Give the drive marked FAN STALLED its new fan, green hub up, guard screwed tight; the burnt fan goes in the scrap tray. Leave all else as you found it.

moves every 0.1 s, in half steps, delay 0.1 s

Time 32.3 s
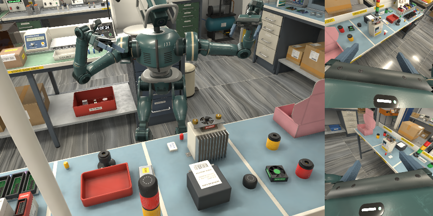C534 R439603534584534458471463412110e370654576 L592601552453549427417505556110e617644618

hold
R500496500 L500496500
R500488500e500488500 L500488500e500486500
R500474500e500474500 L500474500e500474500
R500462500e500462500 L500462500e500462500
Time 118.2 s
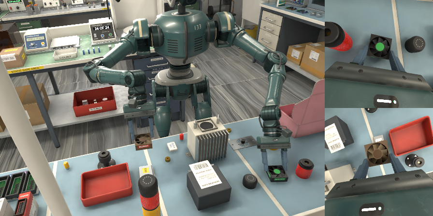C534 R470649420506591459401500485059e417613497 L597687411500578437400500500059e621620513

R411548463
R411548462497504501500
R413546463497506501500
R419544464500506500500
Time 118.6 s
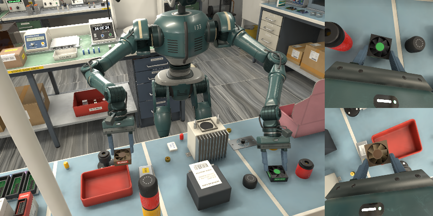C534 R451659412505591459401500488059e413616501 L597687411500578437400500500059e621620513

R430540470
R448530478499502502500
R465518485
R483506493
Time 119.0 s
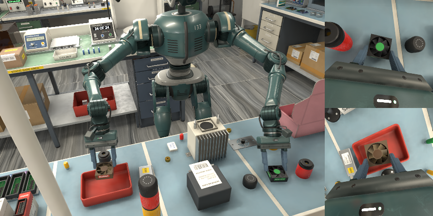C534 R436668405504591458400500491059e414617501 L597687411500578437400500500059e621620513

hold
hold
R500500500
hold
hold
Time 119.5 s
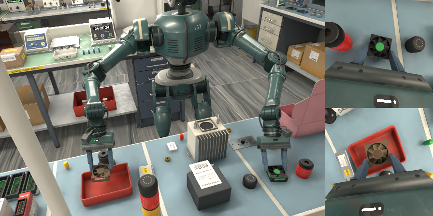C534 R433668404503591458400499492059e414618501 L597687411500578437400500500059e621620513

hold
R500514496 L499492502
R500534488501502498500 L495480502500498500500
R499554481 L483460502e506476497
R497566480 L467446506500496500500
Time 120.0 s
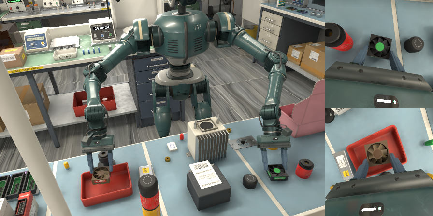C534 R433672403503591458400500492059e416619500 L596686411500578437400500500059e622619513

R499560486 L449434513502494501500
R499544493 L433428517502494501500
R499526497 L423424519500492500500
R498516499500500500513 L418426518500492500500
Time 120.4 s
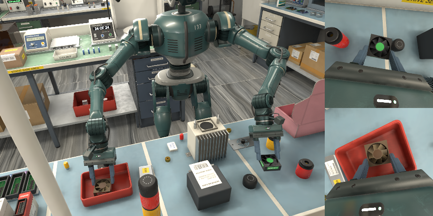C534 R433684400503591458400500492059e423623497 L586672414502578437400500496059e622613511

R499512502 L418426516500492500500
L418426516501492498500
L418426518500492500500e460462468
L419426521500492500500
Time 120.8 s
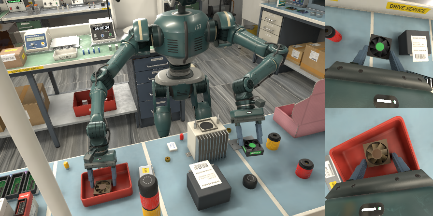C534 R433686400503591458400500492072e423624496 L568656417507578438401500490059e617608506

L417434524500490500500
L415444528500490500500
L416460540500492500500
L421478554500492500500
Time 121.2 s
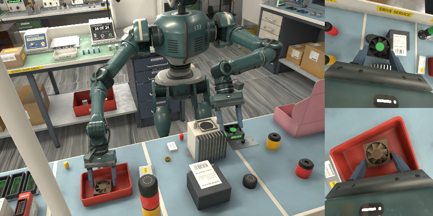C534 R433686400503591458400500492072e423624496 L551642423511578438401500483059e606600500

L434492573500492500500
L448498583500492500500
L466508589500492500500
L479518582500494500500
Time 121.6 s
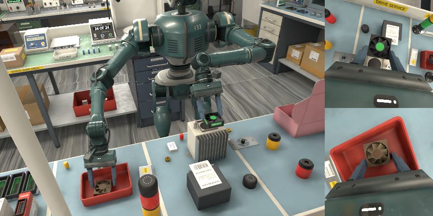C534 R433686400503591458400500492072e423624496 L536639437514578439403500477059e599599497

L488530558500496500500
L496538532501496498500
L499536513
L501526503
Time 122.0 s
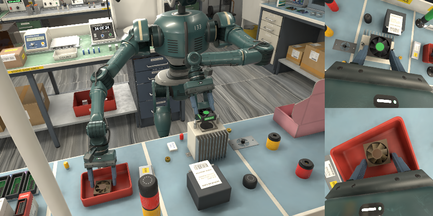C534 R433686400503591458400500492072e423624496 L533644450517577439404500473059e597603497

L501514498
hold
L501502498
hold
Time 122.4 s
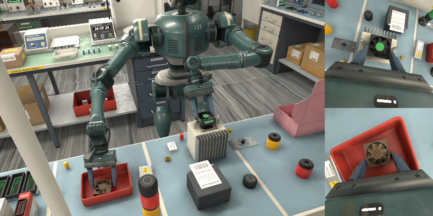C534 R433686400503591458400500492072e423624496 L533648451517578439404500473059e597605497

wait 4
L500498500
hold
L500498500
hold
hold
R500488500 L503502495
R500474500 L504506489499502502500
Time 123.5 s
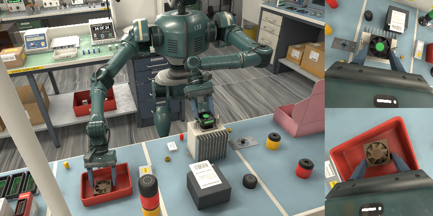C534 R433686400503591458400500492072e423624496 L533648450517578439404500473059e597604497

R501456503499498502500 L504510489
R506444506500492504468 L503512495
R515444513503476511500 L501514498
R530454519505456519500 L500514500
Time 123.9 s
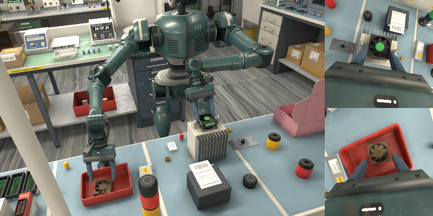C534 R433677400503591458401499490067e420621497 L534649448516578439404500474059e598605497

R546474524508434527500 L498512499
R559492529509416533500 L498510499
R565504532511406534500
R565506535511402534500
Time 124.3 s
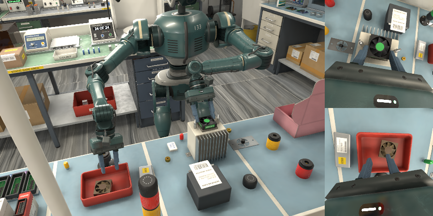C534 R443671406503593464417482447040e418617497 L533652448516578439403500474059e598607497

R565510535512400532500
R566510533513400530500
R566510533512398527500
R568512534511396525500
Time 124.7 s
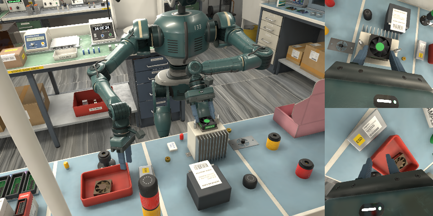C534 R457673413502596474480475405040e422616494 L533652448516577439403500474059e598607497

R565510535511398522500
R566510533512398520500
R566510533513396517500
R566510533513394514500
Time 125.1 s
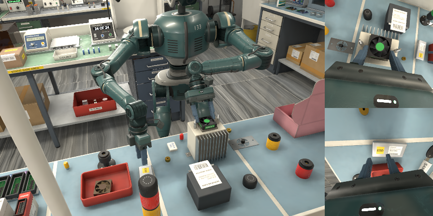C534 R471675420502599483555485418040e427615491 L533652448516577439404500474059e598607497

R564510534514396512500
R564510534513398510500
R560510532512402507500
R553508528511412504500
